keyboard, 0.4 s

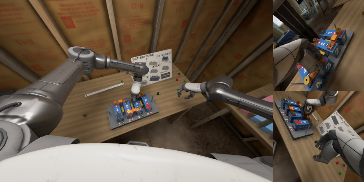R 338 569 348, 0 100 1, -78 -1 63, 29, tips 15 28 134, 26 73 135, 7 73 135, -11 44 71. L -20 638 388, 0 100 0, 18 0 98, 23, tips 15 -31 133, 25 -69 134, 7 -72 134, -11 -44 68. Base. Head 5 55. Camera 761, 0 82 57, 100 0 0

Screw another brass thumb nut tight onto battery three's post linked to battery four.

R> a1 x1 L> q39 x21 thumb 1 -7 -1 index 0 6 0 middle 0 4 0 ring 0 -2 -6
